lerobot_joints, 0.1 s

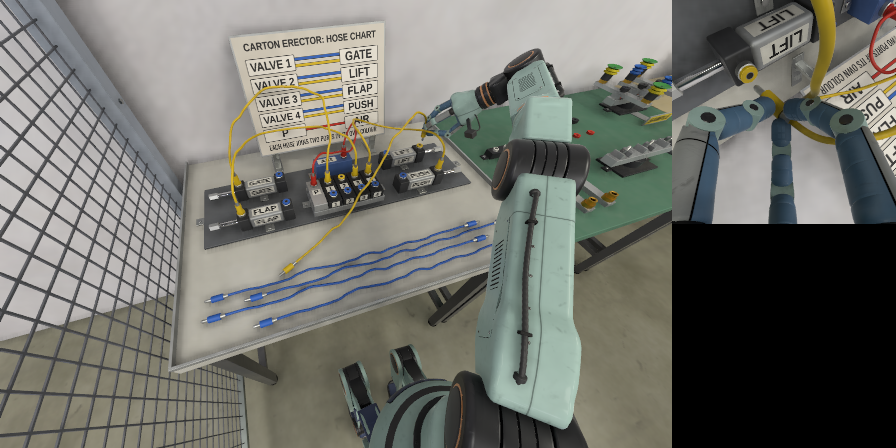R joints 39 55 29 52 87 -90, 634 -287 130, 45 54 -71, 47 54 70, 9, tips 0 -17 147, 10 3 145, -10 3 145. Torso joints 161. Base. Head -17 53. Camera 52 189 553, 58 -18 -80, -29 -96 0
{"j1.pos": 39.2, "j2.pos": 55.2, "j3.pos": 28.6, "j4.pos": 51.7, "j5.pos": 87.5, "j6.pos": -90.4, "grip.pos": 7, "thumb_x.pos": 0.0, "thumb_y.pos": -17.4, "thumb_z.pos": 146.5, "index_x.pos": 9.9, "index_y.pos": 2.6, "index_z.pos": 145.4, "middle_x.pos": -9.9, "middle_y.pos": 2.8, "middle_z.pos": 145.4, "t1.pos": 160.8, "forward.pos": 0.0, "left.pos": 0.0, "turn_left.pos": 0.0, "pan.pos": -17.0, "tilt.pos": 52.9}

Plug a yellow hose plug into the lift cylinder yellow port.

{"j1.pos": 39.9, "j2.pos": 54.7, "j3.pos": 32.1, "j4.pos": 54.6, "j5.pos": 86.4, "j6.pos": -91.8, "grip.pos": 0, "thumb_x.pos": 0.0, "thumb_y.pos": -17.3, "thumb_z.pos": 146.5, "index_x.pos": -1.0, "index_y.pos": 2.3, "index_z.pos": 140.2, "middle_x.pos": 1.1, "middle_y.pos": 0.9, "middle_z.pos": 140.2, "t1.pos": 160.8, "forward.pos": 0.1, "left.pos": 0.1, "turn_left.pos": 0.0, "pan.pos": -17.0, "tilt.pos": 52.8}
